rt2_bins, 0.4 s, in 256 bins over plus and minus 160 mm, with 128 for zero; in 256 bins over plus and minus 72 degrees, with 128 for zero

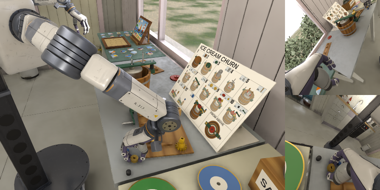R 147 -636 785, 0 0 -100, -53 85 0, 25, tips 15 26 124, 24 66 125, 6 66 125, -10 40 66, -21 39 60. L 488 239 1012, 0 0 -100, -45 89 0, 35, tips 15 -22 125, 24 -72 126, 6 -71 125, -10 -40 66, -21 -39 60. Base. Camera -160 -980 1341, 60 60 -53, 70 -71 0

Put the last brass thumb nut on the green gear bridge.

0 128 128 128 128 128 128 235 128 130 127 128 128 128 128 128 128 128 128 128 128 128 127 128 128 128 128 128 128 163 128 128 128 128 128 128 128 128 128 128 128 128 128 128 128 128 128 128
